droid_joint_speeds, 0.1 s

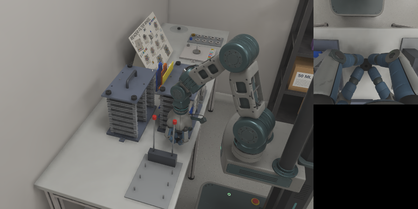R joints -82 100 15 131 0 33 -64, 363 75 54, 1 0 -100, 70 72 1, 19, tips 0 -19 156, 19 0 157, 0 20 157, -19 0 156. Torso joints 577. Base. Camera 166 965 951, 25 -75 -62, -95 -32 1

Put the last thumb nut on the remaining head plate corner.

[0.05, -0.24, -0.49, -0.32, 0.02, 0.65, 0.05, 0.97, 0.000, 0.000, 0.000, 0.000, 0.000, 0.000, 0.000, 0.000, 0.000, 0.000, 0.000, 0.000, 0.000, 0.000, 0.000, 0.00]
